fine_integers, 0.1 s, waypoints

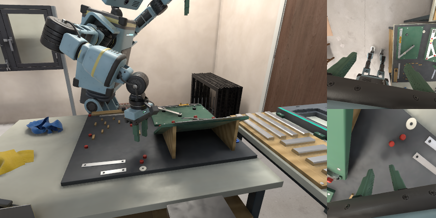R 292 -618 76, 0 1 -100, -50 -87 0, 35. L 483 16 558, 0 0 -100, 0 -100 0, 110. Base. Camera 419 -1247 445, -6 92 -38, 100 6 0
29227,-61757,7576,-30308,8086,34,3538,48253,1615,55750,31389,25,42,11000,0,0,0

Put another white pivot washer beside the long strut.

30919,-69412,7247,-30273,8421,13,3538,48269,1575,55584,31412,19,13,11000,22,52,-2
